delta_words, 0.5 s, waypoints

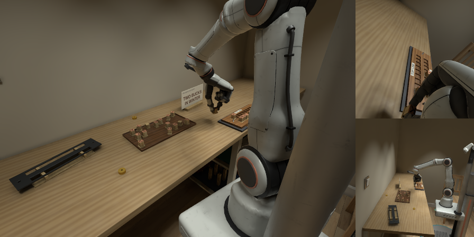R 187 372 840, -1 100 0, 90 1 43, 4, tips 21 49 176, 23 83 178, 10 64 89, -15 61 79, -32 59 72. Base. Camera 1264, -1 46 89, 100 2 0

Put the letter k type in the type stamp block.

R right 93 down 1 away 29 tipaway 1 ccw 22 close 4t502514496i502486495m500499500r500500499l501499500 B500500500
